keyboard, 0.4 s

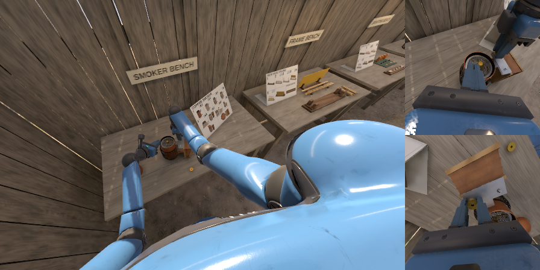R -151 730 551, 0 100 0, -17 0 -99, 23. L -274 689 474, 28 52 81, 95 0 -32, 2. Base. Head -25 52. Camera 904, 0 79 61, 100 0 0

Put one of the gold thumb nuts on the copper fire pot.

R> f1 w1 e47 x23 L> a5 f2 w11 q1 z4
